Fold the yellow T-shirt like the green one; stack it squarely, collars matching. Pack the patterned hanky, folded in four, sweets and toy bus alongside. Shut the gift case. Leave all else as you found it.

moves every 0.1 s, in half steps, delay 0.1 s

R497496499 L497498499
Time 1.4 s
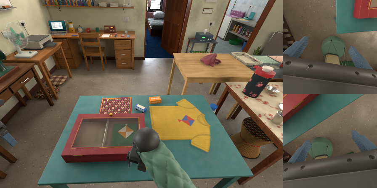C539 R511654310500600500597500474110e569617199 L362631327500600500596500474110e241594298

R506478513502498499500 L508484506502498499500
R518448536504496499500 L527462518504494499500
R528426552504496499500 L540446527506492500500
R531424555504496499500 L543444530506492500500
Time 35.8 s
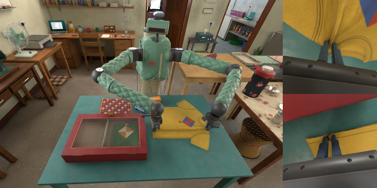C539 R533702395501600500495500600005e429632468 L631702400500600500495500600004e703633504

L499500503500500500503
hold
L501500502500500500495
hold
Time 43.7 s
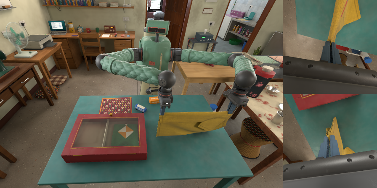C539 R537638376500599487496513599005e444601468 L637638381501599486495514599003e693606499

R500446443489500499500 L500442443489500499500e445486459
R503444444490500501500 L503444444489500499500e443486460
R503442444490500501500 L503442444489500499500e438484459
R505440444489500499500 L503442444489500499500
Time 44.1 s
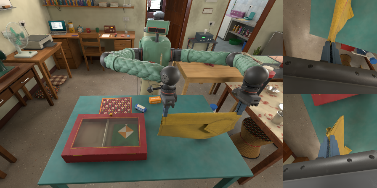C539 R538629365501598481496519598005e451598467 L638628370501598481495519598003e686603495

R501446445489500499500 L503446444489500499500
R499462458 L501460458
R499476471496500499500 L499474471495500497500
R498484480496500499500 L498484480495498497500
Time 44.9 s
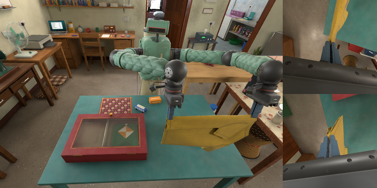C539 R540616350501597474495526597005e467594465 L639616355501596474495526596003e672598487

hold
hold
hold
hold
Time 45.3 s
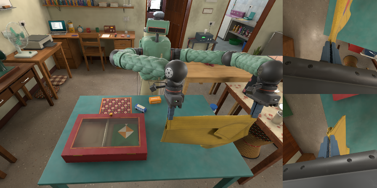C539 R540616350501596474495526596005e467593465 L639616355501596474495526596003e672598487

hold
hold
hold
hold
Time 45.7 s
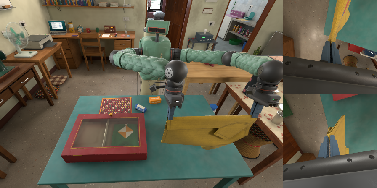C539 R540616349501596474495526596005e467594465 L639616355501596474495526596003e672598487

hold
hold
hold
hold
hold
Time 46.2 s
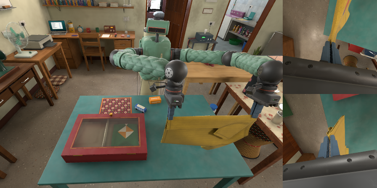C539 R540616349501596474495526596005e467594465 L639616355501596474495526596003e672598487

hold
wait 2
R497502528 L496500527
R496506552 L496504552e533510517
R492506566 L496506566e544510526
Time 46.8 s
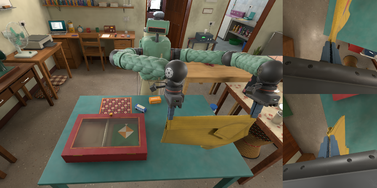C539 R540617351501596474495526596005e465593466 L639617356502596474495526596003e674598488

R495504567499500498500 L495504567
R495508563499500498500 L493508563500500500500
R495516561 L495514561
R495532561 L496530560
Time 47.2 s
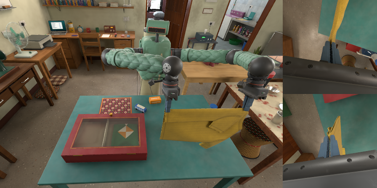C539 R539619366501596472495528596005e449594469 L638619371502596473495527596003e689599499

R495548563e459524505 L497548562e542530524
R496558560500500500500e461526504 L495558563498500501500e542532526
R495558563 L495558563e540532525
R493560563 L496560564e537534524
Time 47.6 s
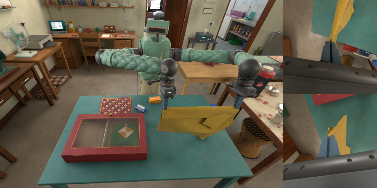C539 R538628376501596472495528596005e440596471 L638628381502596472495528596003e697603505

R495558561499500498500 L495556563
R496558558 L496556558
R496558558500500500500 L495558556
R495556556 L497556556498502501500
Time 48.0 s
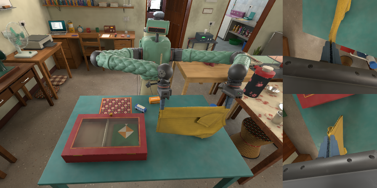C539 R537642390502596471496529596005e429602474 L637642395502596472495528596003e708611514

R496558558500500500500 L498556558e526530523
R497556556 L497556556498500501500e525526524
R497556556497500499500 L495556556e521526520
R495556554 L497556554
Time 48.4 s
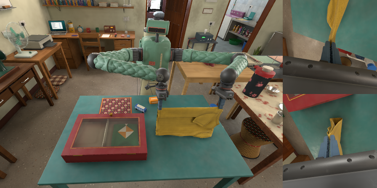C539 R537655401502596471495529596005e422607476 L637655407502595470495530595003e716616522

R495556554 L495556554
R495554556 L497552554
R495550556e488522502 L497550556
R497548556 L496546558
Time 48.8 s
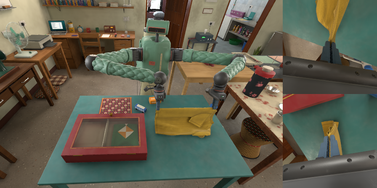C539 R536665411502595470496530595005e418610477 L636665416502595470495530595003e719620527

R497546556 L498548558e515520520
R495548556 L497548554e515518520
R495548556 L497548554e516518522
R495550554 L495546556
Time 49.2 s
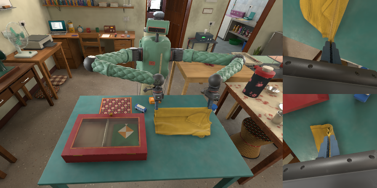C539 R536676423502595470496530595005e415613478 L636676428502595470495530595003e724624533

R497548554 L497546556
R496540552 L496540552
R498536551 L496536552
R497532549 L495530550
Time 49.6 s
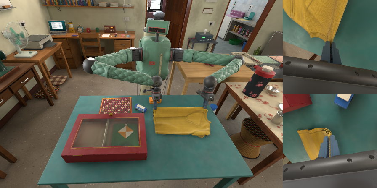C539 R535686434502595470496530595005e412618479 L635686439502596470495530595003e728629540

R497532549e499514498 L497532549
R495532550 L497532549
R497530549 L497530547
R497526543 L497524543
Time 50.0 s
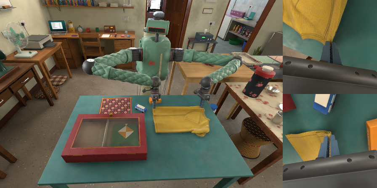C539 R535694445502595470496530595005e410622479 L634694450501596470495530595003e731633547

R497518535 L497518535e506504511
R495514531 L497514530
R497512528 L497510528
R498506520 L498506520
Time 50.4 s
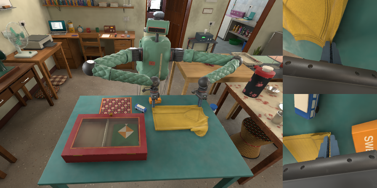C539 R534699452502595470496530595005e410624480 L634699457501595470495530595003e733634550

hold
hold
hold
L499496503
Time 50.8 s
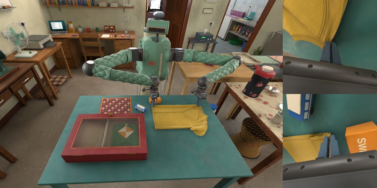C539 R534699453502595470495530595005e410624480 L634699458501596471495529595003e733634551

hold
R497498503500500500504 L499496503497500499510
L498496501497500499506
R498498501500500500512 L498498501500500500514
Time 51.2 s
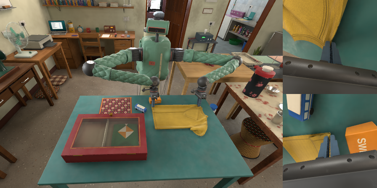C539 R534699454502596470495530595005e409624480 L634699459502595470495530595005e733634551

hold
R498498501500500500521 L499496503500500500511
L499496503
R499496503 L499492503
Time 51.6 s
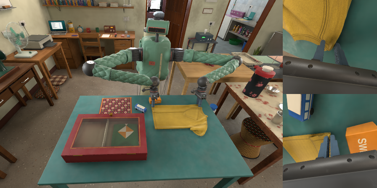C539 R534699453502596471495530595025e409624480 L634699459502595470495530595026e733634551

R498478507503500501500 L498476507502500499500
R497460511504500501500 L497458511504500499500
R499448515506500500500e501470504 L499448515506500500500
R499450515506500500500e503472503 L498450513506500500500
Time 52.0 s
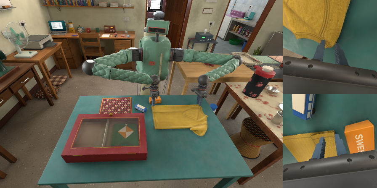C539 R534693455501596473495527596026e409621480 L634693460502596473495527596026e733633552

R499466511e506484500 L499466509504500501500
Re501504497
hold
hold
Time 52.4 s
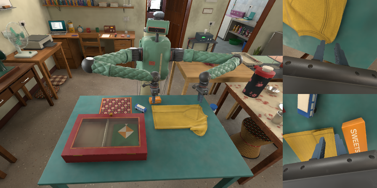C539 R534689456501597475495525597026e409618481 L634689461501597475495525597026e733631552

hold
hold
R498480488504498501504 L494468489504500501511
R500464475509498501507 L492440475508500499522
R500456466511500501500 L491426465511500501500
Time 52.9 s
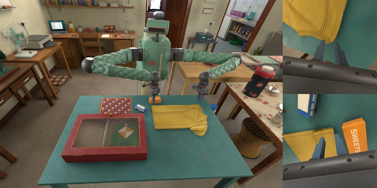C539 R534687454501597477495523597026e409617481 L633685460501597476495524597043e732629549

R500458466510500499504 L491430467511500501511e477466457
R498458467510500499500 L491426467511500501500
R499458471511500501503 L493426471510500499511
R501458470511500501500e518488490 L492428469510500499500
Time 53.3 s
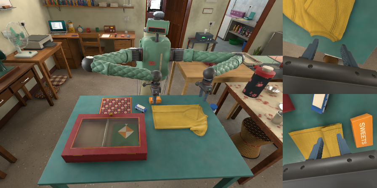C539 R534680448501599484495516599037e410615481 L632673453501599483495517598059e729624543

R501460466511500501500e518488490 L493432466511500501510
R501464451508500499500e521494487 L492438456509500501500
R501470439506500500500e526500483 L491450448508500499510
R500472430506500500500e528498482 L491454442506500500500
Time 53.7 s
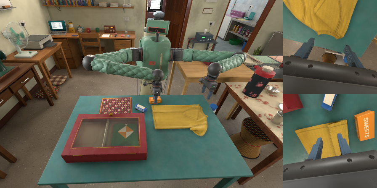C539 R535672440500600491494509599040e413612480 L631659445500600491495509599080e724618535

R500474430506500500500 L491456442506500500510
R502472430506500500500 L491454442506500500500
R501472432506500500500 L490454444506500500510
R501474432506500500500 L492454444506500498500e455476445
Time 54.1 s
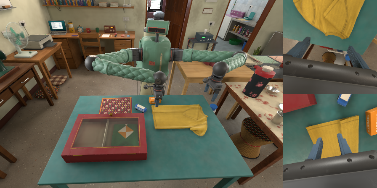C539 R536666423500600497494503600040e421611475 L630649431500600497495503600109e715612523

R500476435504500501500 L491458446504500499500e457476451
R499484458 L493472466502500499500
L496486489
hold
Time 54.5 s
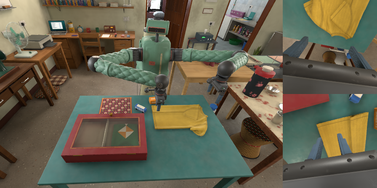C539 R536663412500600501494499600040e425610473 L629643422500600500495500600110e710608517

hold
R497504497 L490514489500514500490
R497514490500500500497 L482532470500530500480
R498520488500500500497 L479542461500536500500
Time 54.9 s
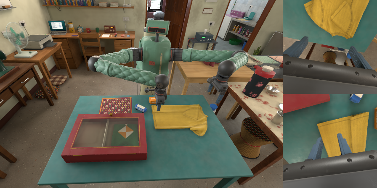C539 R536663412500600500494500600040e425611473 L629643421500600500498500600110e710609516

R501520489 L481540462500536500471
R499518492 L482536466500536500500
R499516492499502498496 L481538466498538501490e468518460
R499516492 L481536466497536499500
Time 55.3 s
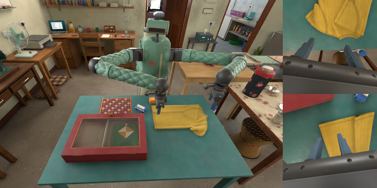C539 R537668409500600500494500600040e426614472 L625654412500600501528499596071e704614508

R499516492500500500496 L480538464499536498490
R499518490 L479538463500536500500
R499518490 L481538462498534501490
R499518490 L482538464498534501500
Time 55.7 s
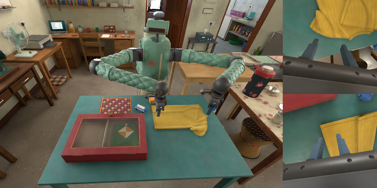C539 R537672407500600500495500600035e427615471 L621661405500600500549500587060e700616504

R499516490 L481536466500536500490e465524463
R497516490 L480538464500536500500e463520464
R497518490497502499497 L481536466498534501497
R498526492 L485542473497528499500
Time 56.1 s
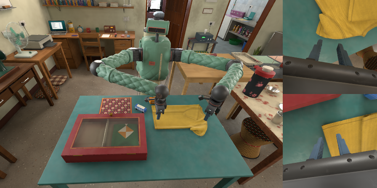C539 R537676404500600501495499600035e428617470 L618670397500600500570500572040e695620498

R498532494 L487550481499522498496
R499536496 L491552486500518500500
R498538494e515524489 L491552486500518500497
R500538494e517524488 L489552487498518501500
